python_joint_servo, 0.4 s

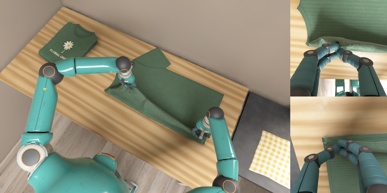R joints 90 65 -76 77 99 -92 -59, 520 -318 892, -20 -1 -98, -1 100 -1, 0, tips 0 -5 142, 12 6 145, -12 7 145. L joints 114 52 -94 83 -76 77 -37, 565 144 966, 6 0 -100, 1 -100 0, 0, tips 0 4 141, 12 -7 145, -12 -7 145. Torso joints 453. Base. Camera 184 -170 1958, 34 19 -92, 49 -87 0
right.servo_j([1.562, 1.135, -1.323, 1.351, 1.728, -1.599, -1.031])
right.gripper.move(0.000)
right.move_thumb(0.000, -0.005, 0.142)
right.move_index(0.012, 0.006, 0.145)
right.move_middle(-0.012, 0.007, 0.145)
left.servo_j([1.984, 0.913, -1.637, 1.446, -1.323, 1.341, -0.652])
left.gripper.move(0.000)
left.move_thumb(0.000, 0.004, 0.141)
left.move_index(0.012, -0.007, 0.145)
left.move_middle(-0.012, -0.007, 0.145)
torso.move(0.453)
base.move(0.000, 0.000, 0.000)

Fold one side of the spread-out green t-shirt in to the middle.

right.servo_j([1.564, 1.059, -1.333, 1.215, 1.720, -1.615, -1.092])
right.move_thumb(0.000, 0.013, 0.132)
right.move_index(0.012, -0.010, 0.136)
right.move_middle(-0.012, -0.010, 0.137)
left.servo_j([1.932, 0.824, -1.642, 1.270, -1.347, 1.319, -0.742])
left.move_thumb(0.000, -0.013, 0.131)
left.move_index(0.012, 0.008, 0.137)
left.move_middle(-0.012, 0.009, 0.137)
